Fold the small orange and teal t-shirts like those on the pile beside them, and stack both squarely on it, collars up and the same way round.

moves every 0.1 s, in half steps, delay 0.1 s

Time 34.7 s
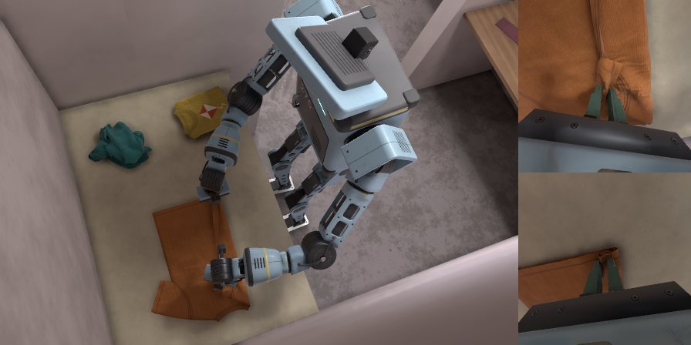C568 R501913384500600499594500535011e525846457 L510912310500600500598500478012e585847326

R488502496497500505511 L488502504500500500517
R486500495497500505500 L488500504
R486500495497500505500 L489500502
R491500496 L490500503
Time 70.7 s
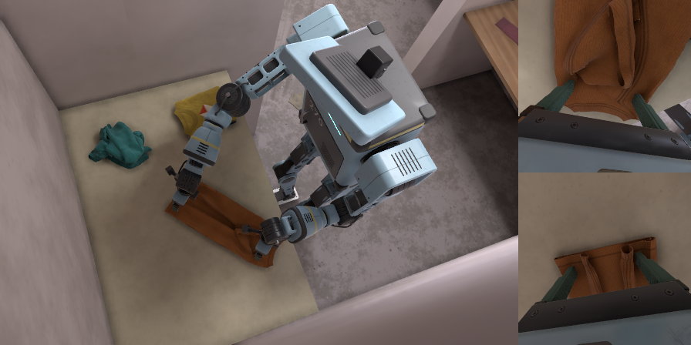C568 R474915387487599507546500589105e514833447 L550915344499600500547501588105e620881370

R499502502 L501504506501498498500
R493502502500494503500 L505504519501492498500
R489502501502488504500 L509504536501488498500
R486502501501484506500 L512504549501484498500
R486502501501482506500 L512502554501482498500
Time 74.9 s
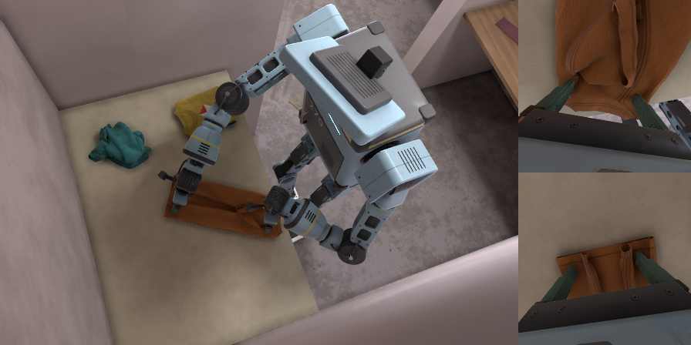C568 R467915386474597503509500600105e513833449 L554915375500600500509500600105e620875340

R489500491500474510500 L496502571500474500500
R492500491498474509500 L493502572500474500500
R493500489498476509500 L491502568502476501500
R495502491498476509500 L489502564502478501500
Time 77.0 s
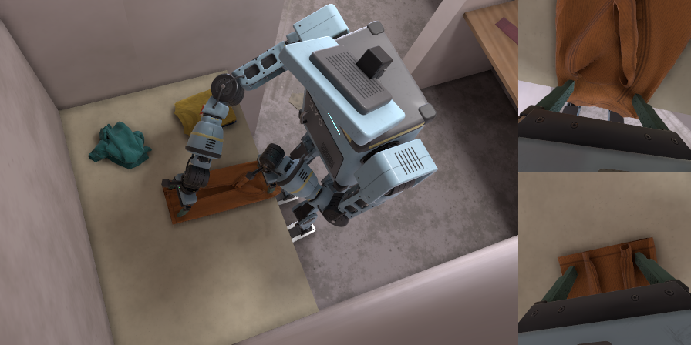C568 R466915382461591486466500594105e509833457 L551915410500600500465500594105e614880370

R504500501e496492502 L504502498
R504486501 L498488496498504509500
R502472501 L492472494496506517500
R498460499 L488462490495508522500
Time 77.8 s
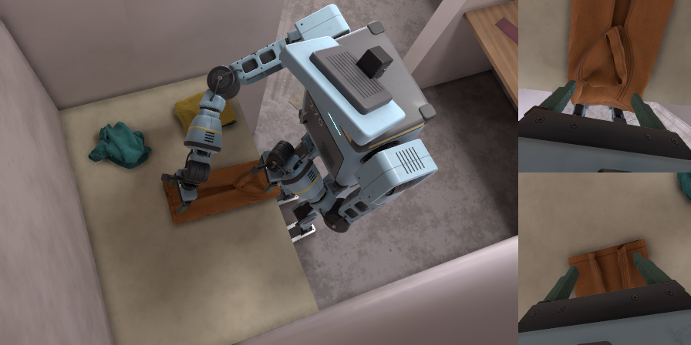C568 R467905383464592488475503597093e505828460 L546904405482598496480500598094e612879362

R504488508495532488494 L469482459493532499494
R502488510495530488500 L464482452494532498500
R503490513496530486495 L459484446494532498494
R503492513496532486500 L453486443494532501500
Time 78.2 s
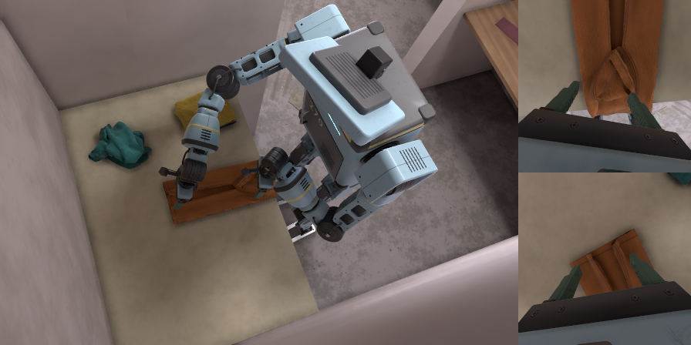C568 R468902385471595492499508600082e505827460 L539900395482598495505506600082e604875352

R504494511495532488494 L452488442494532501494
R505494512495532488500 L450490444494532501500
R505494509495532488494 L449492448493532499494
R506498508495532488500 L450494454493532499500
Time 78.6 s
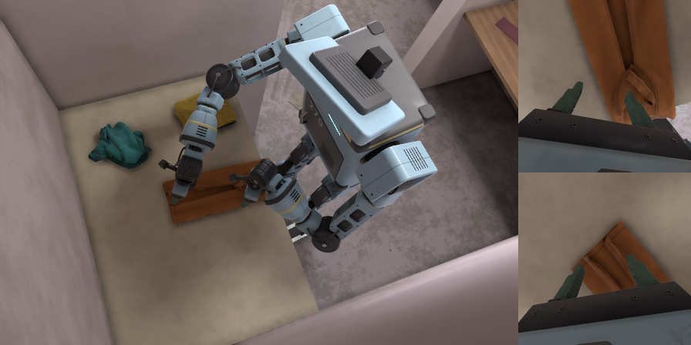C568 R469900387477597494522511597070e505827461 L529898384481598495526510596070e599871345

R506500505496532486494 L452496458494532501494
R506500502496530486500 L452500463498530499500
R508500499495530488493 L453500469503530497493
R509502502495532488500 L453502472504530495500
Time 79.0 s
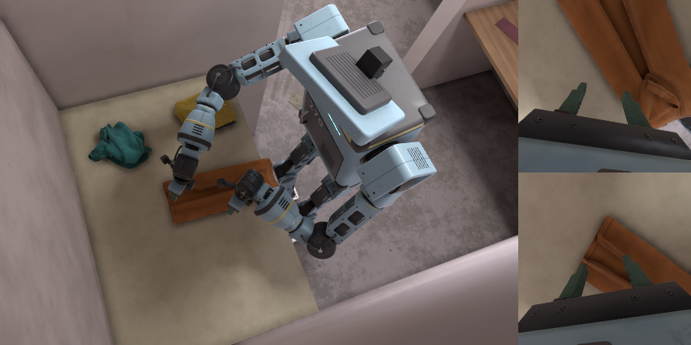C568 R470900388486599495548511587057e505829461 L517897375481598498551511585057e591863337

R509502502495532488494e500498500 L453504472504530495494
R509502502495530488500 L452504473504530495500
R509500502495530488494 L451504475504530495494
R512504502496532486500 L451508475504532495500
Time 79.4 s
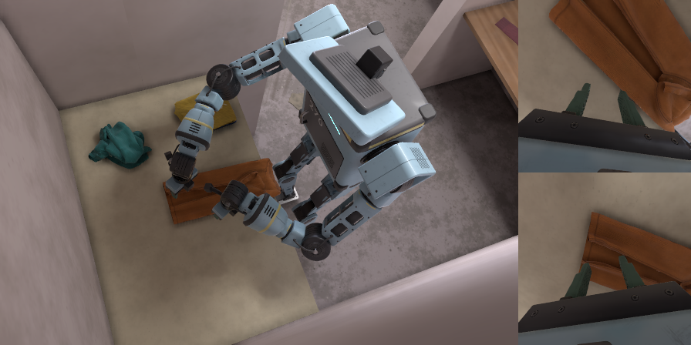C568 R472900388493600493566510575045e505828461 L508898370485599504568507573045e586858335

R510504500496532486493 L451508475504532495494
R511504499495532488500 L449508476504530495500
R513506500495530488494 L448512478503530497493
R512508502495530488500 L447514480503530497500
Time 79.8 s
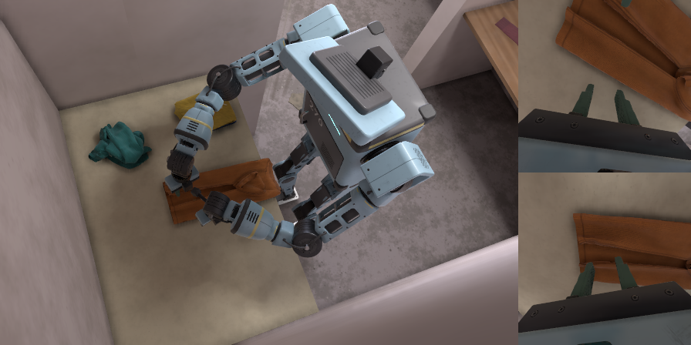C568 R475902388501599490584504554032e506831462 L495901364491599510585502553032e575849337

R510506500495530488500 L450514482504528495500
R507504501496518492500 L469508490501518498500
R503502500
hold
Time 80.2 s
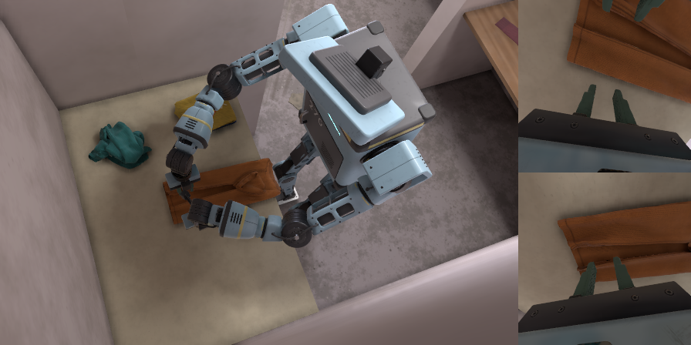C568 R476903389506599487591500541032e506833464 L488902362495599513591500540032e568843342

L501502498500500500500
hold
hold
B501500499
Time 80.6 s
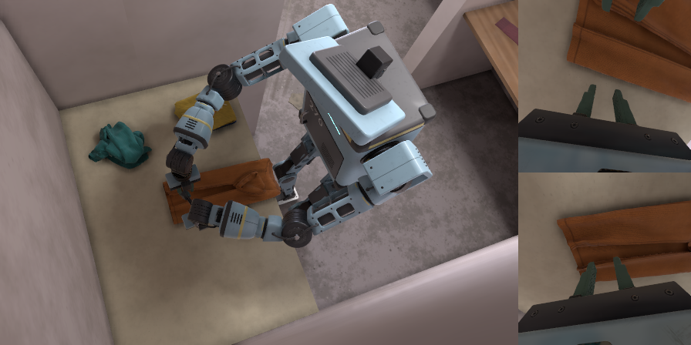C568 R476902388506599487591500541032e506833464 L488903362495599513592500540032e568844342

B509500490
B523499477
B534498466
B534498466
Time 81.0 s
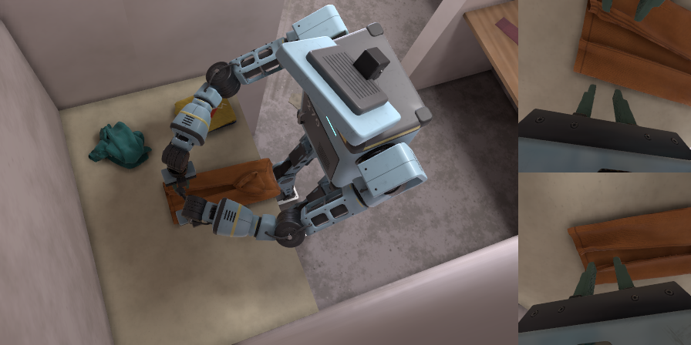C568 R467902393504599487593501536032e501833467 L477902366495599513594500535032e555844341

B523499478
hold
hold
hold
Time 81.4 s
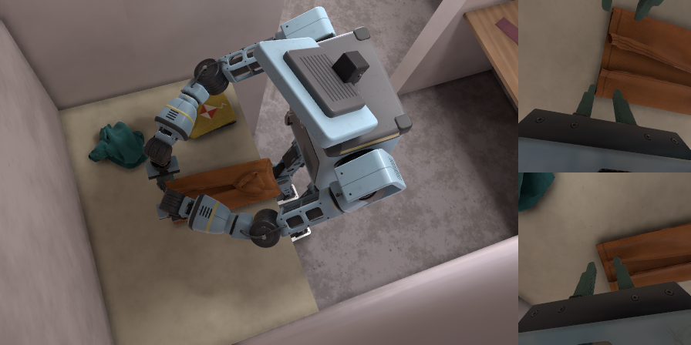C568 R458903397505599486595500532032e496833469 L468903369496599513595499531032e545843341

hold
hold
hold
hold
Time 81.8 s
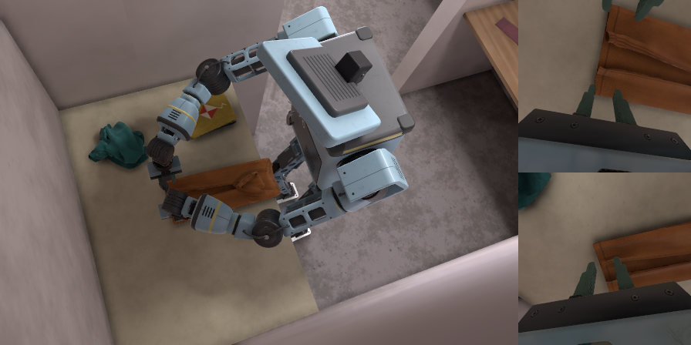C568 R459903397504599486595500532032e497833468 L469903369496599513595500531032e546844341

hold
Re506512499
Re512524496
Re516530494
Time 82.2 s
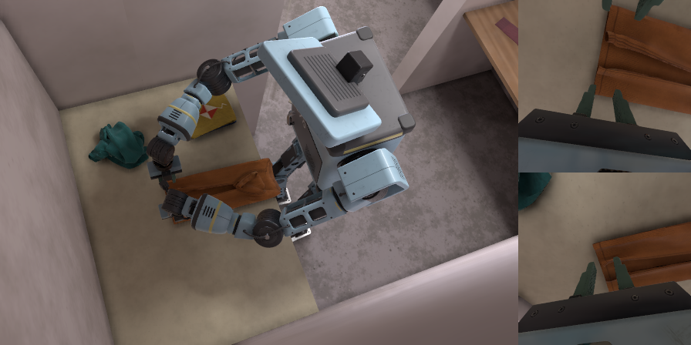C568 R459902397504599486595500532032e498835468 L469903369496599513595500531032e546844341

Re517530492
R502502501e517528492
Re518526491
Re521526487
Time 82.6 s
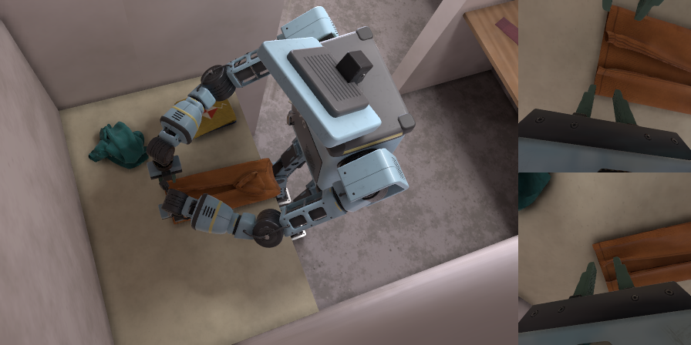C568 R459902397504599486595500532032e501840467 L469903369496599513595500531032e546844341

Re520526484
hold
hold
hold
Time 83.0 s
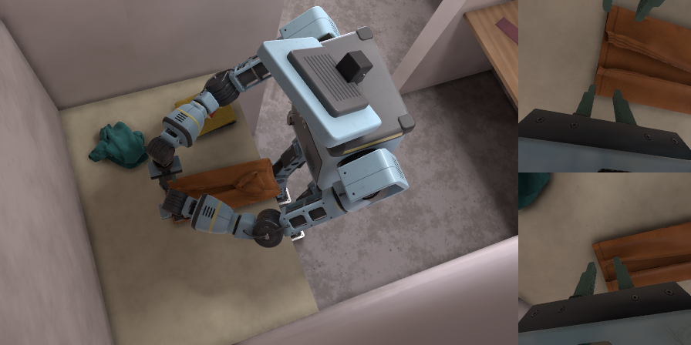C568 R459902397504599486595500532032e505845465 L469903369496599513595500531032e546844341

hold
hold
R500516500 L500516500
R500532500 L498530499
R502538501 L498536499
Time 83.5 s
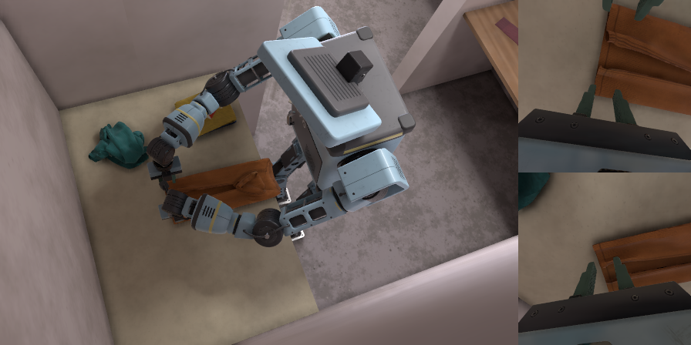C568 R459906397504599487595500532032e505845464 L469906369496599513595500531032e546844343

R500536500 L497532501
R500536500 L499534502500498500500
R502534501 L498532499
R499520502 L498520499
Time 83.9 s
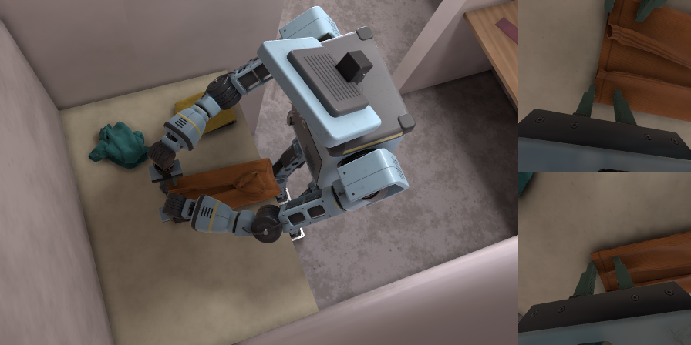C568 R460914397504599486595500532032e507847462 L468913368496599513595499532032e545845346

hold
hold
hold
R500502500
hold
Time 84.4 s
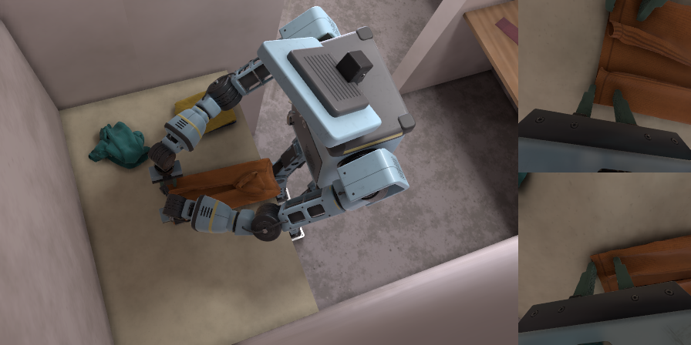C568 R459914397504599486595500532032e507847462 L468914369496599513595500532032e545845346

hold
R501502498 L500502500
R501504498 L499504502
R500506500 L499506502
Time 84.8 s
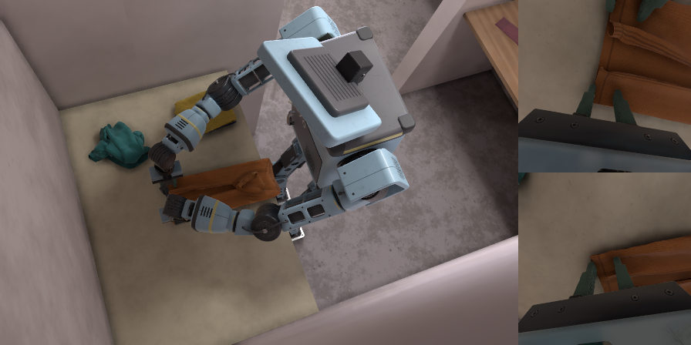C568 R460915397504599486595500532032e507847461 L468914369496599513595500532032e545845346

R500506500 L500506500
R500508500 L500506500
hold
L500508500
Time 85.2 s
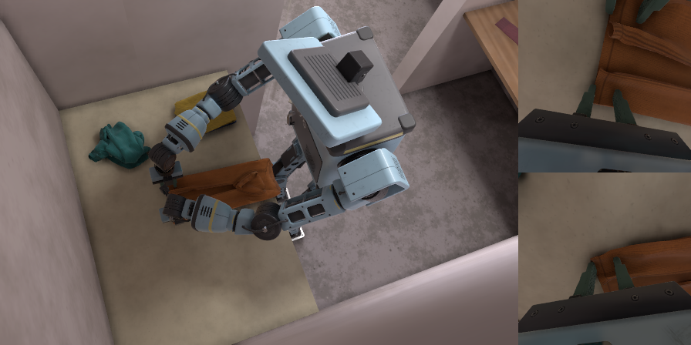C568 R460915397504599486595500532032e508847461 L468915369496599513595500532032e545844347

R500506500501500498492 L500506500500500500492
R503506499 L502506501
R504506501500500500490 L504506501500500500492
R505506503 L509506501
